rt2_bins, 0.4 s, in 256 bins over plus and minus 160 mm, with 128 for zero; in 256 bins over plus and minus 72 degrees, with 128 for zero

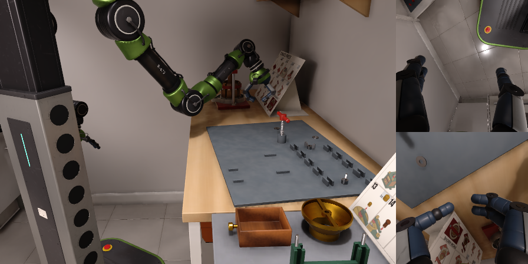R 598 -489 982, 6 4 -100, -19 98 3, 28, tips 0 -22 127, 12 23 129, -12 23 129. L 191 220 746, 30 0 -95, -95 0 -30, 126, tips 0 75 145, 12 -74 147, -12 -74 147. Base. Camera -629 -921 1339, 80 49 -36, 51 -86 -4

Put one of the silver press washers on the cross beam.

0 99 70 97 126 132 116 188 128 120 133 128 134 131 128 134 131 128 128 128 128 128 128 0 128 128 128 128 128 128 128 128 128 128 128 128
